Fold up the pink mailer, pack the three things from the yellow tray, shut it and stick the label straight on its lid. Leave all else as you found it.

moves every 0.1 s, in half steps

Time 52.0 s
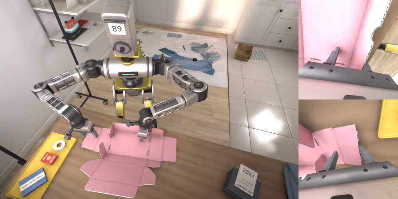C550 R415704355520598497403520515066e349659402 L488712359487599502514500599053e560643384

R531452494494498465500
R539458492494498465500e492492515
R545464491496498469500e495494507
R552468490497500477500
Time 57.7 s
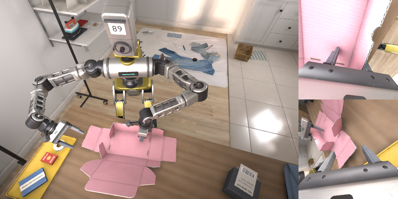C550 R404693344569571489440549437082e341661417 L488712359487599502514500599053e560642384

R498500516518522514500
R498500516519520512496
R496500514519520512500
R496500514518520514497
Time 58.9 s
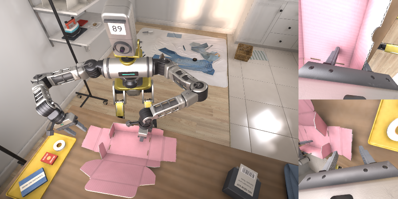C550 R405692355544590493410543493065e341658417 L488712359487599502514500599053e560642384

R532524506516528500500
R532536502512522499500e506502487
R526548499508514499500
R519554496504508498500
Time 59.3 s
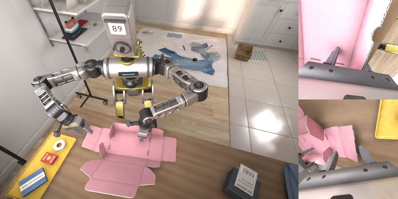C550 R411699356542590494410543512065e342659414 L488712359487599502514500599053e560642384

R512546497
R508530497
R513516495
R517508494
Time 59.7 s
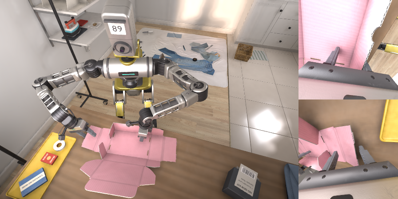C550 R414706356543590494411543513065e343661413 L488712359487599502514500599053e560642384

R513502495
hold
hold
hold
R509502495
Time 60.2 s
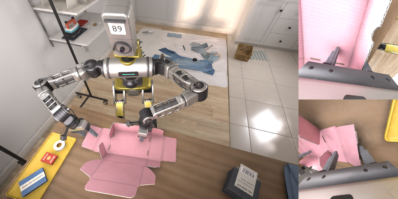C550 R416706356543590494411543513065e343661412 L488712359487599502514500599053e560642384

R519500494
R523480493500500498500
R527456493500500496497
R525446493500500496500
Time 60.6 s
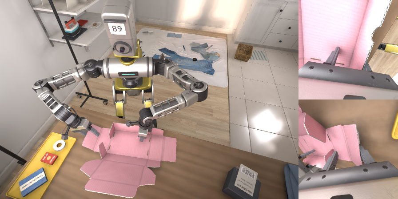C550 R420701355543590494411544513063e345661408 L488712359487599501514500599053e560642384

R527448493498500496500
R535452490499500494500
R546458489
R556460488
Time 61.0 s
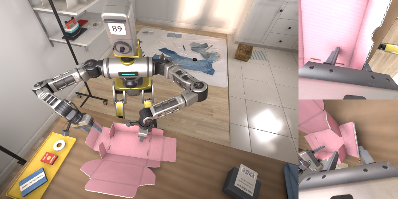C550 R427690354546588493413547513063e348660402 L488712359487599501514500599053e560642384

R562462487500500498489
R562472487500500500500
R560482487502500502485
R558490487501500506500
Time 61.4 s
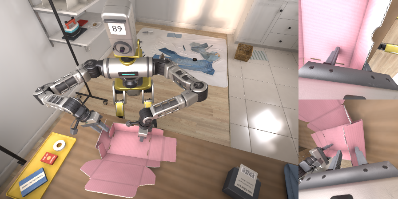C550 R440683352546589494412546513040e357658391 L488712359487599501514500599053e560642384

R556496488501500508488
R550506490
R539514491e529498477
R523512493e513496489
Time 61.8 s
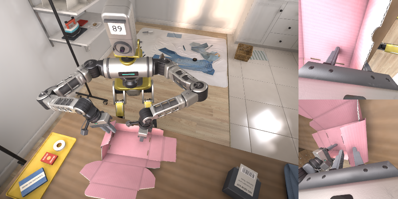C550 R451683350542590494410543513028e366657383 L488712359487599502514500599053e560642384

hold
hold
hold
R487498494500498502506
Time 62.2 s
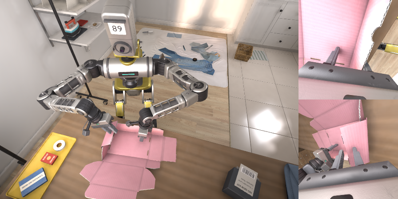C550 R452683350542590494411543513028e366657383 L488712359487599501514500599053e560642384

R471492493499496506523
R445482488499492510500
R423476483499488512515
R412476480495480509500
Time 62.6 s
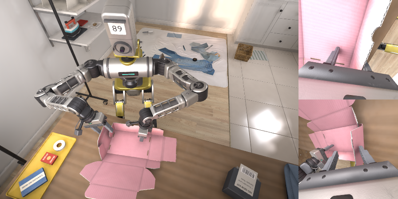C550 R441679348537593495407537508066e362654386 L488712359487599501514500599053e560642384

R408482477488470503508
R412494476481458492500
R419508472476448481507
R423514471473442477500
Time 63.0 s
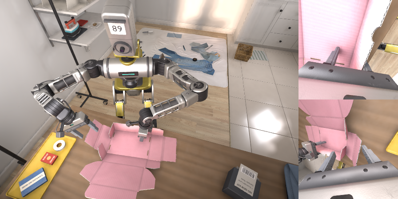C550 R422677344544590494412541475081e353656396 L488712359487599501514500599053e560642384

R425518469471442474508
R439520469469444472500
R453524470465446470508
R471530468464450466500
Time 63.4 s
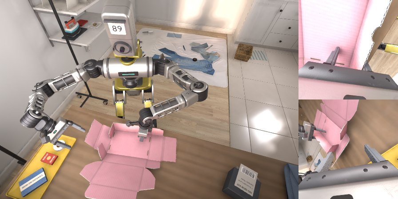C550 R408681338564577497441546433097e348661403 L488712359487599501514500599053e560642384

R483534470462454463507
R491538471462458463500
R493540473466462464503
R496542479472470466500
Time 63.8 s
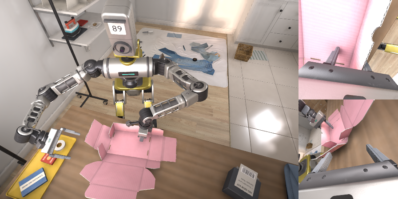C550 R405688332583556502479535409107e351669401 L488712359487599501514500599053e560642384

R501542488477478473500
R503534492484486482500
R503522494491492489500
R500512496
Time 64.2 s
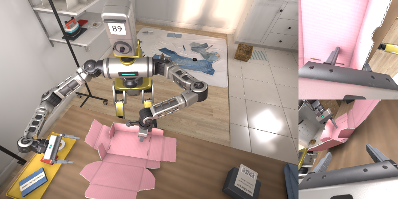C550 R405695331590543506495525403107e354675399 L488712359487599501514500599053e560642384

hold
hold
hold
hold
R527510493500500498500
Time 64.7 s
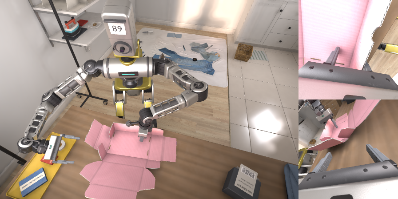C550 R406695331590543506495525403107e354675399 L488712359487599501514500599053e560642384

R554516488500502496500
R568514486
R570506486502500498500
R568500486504496500500
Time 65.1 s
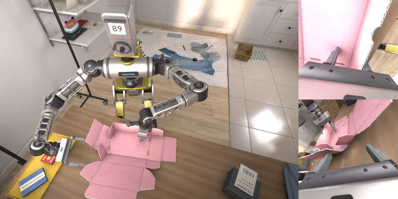C550 R420697328591541507495526403107e358678397 L488712359487599501514500599053e560642384

R562500485508496501500
R554502486513496495500
R548506487517494490500
R546510487523490489500
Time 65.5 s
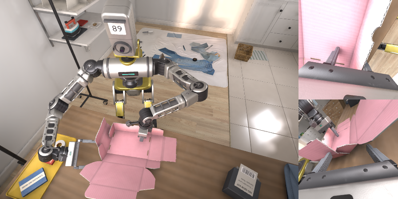C550 R432697326592536515501536407107e366680390 L488712359487599501514500599053e560642384

R547510491525488491500
R539502511515492492500
R525496531503496490500
R515494542497500490500e464514534
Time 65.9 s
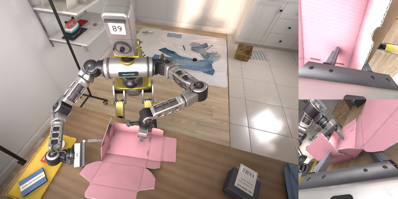C550 R439696330593527523509543410107e371682387 L488712359487599501514500599053e560642384

R515492542495500489500
R515494542497498492500
R513494540497498494500
R514496538496498496500
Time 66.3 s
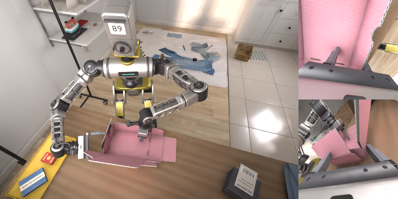C550 R441694339595522522512539409107e364684394 L488712359487599502514500599053e560642384

R516494534496498496491
R526496519496502496500
R534496502496506498480
R531502492498512500500
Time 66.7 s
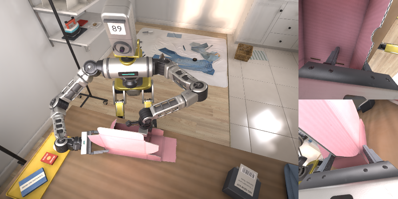C550 R445693342596522518509536407087e362686397 L488712359487599502514500599053e560642384

R527508491500518500489
R518518488499526506500
R509526493500528514495
R499526492502528518500
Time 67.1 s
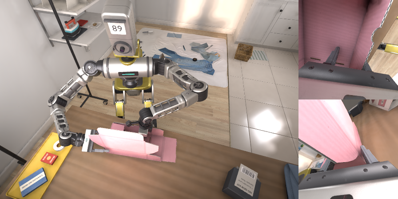C550 R447694340596527499489536407074e358685401 L488712359487599502514500599053e560642384

R495522493504526521496
R493520493506524521500 L504534504
R491518495508524521500
R487518492512526521500
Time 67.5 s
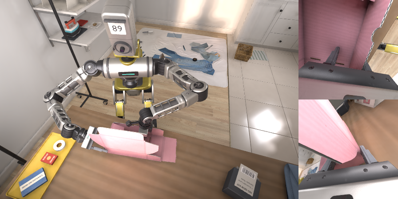C550 R446696340590540483468537413071e352680405 L488712359487599502514500599053e560642384

R485520488514528522500
R485520488516530522500
R487516488518528520497
R489512493516524514500
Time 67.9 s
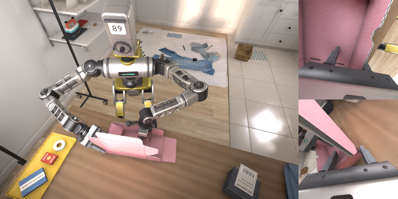C550 R445698338580553472447540426068e350673405 L488712359487599502514500599053e560642384

R491512495515520508500
R490512499514518504500
R492512501516516504500
R492512503516516504500
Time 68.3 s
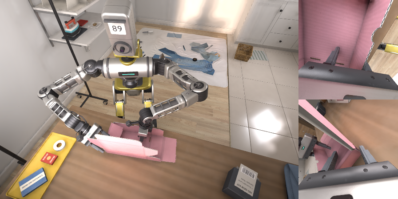C550 R444699338575557467437545437068e349671405 L488712359487599502514500599053e560642384

R494512503516516504497
R494512501516516504496
R494512501515516506500
R492510499513516506503
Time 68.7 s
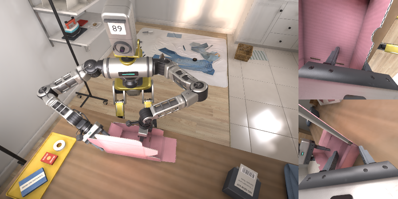C550 R443700340570562464429550450064e349670405 L488712359487599502514500599053e560642384

R494510501514514504500
R494510501514514504500
R494510499512514503500
R496508500508510503500
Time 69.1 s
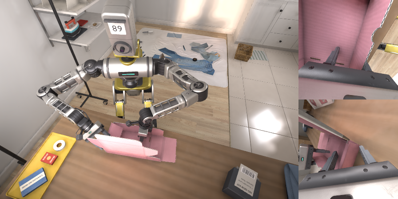C550 R442700341565566462424553462067e349669405 L488712359487599502514500599053e560642384

hold
hold
hold
R498510500514506502496
R500512504526512499493
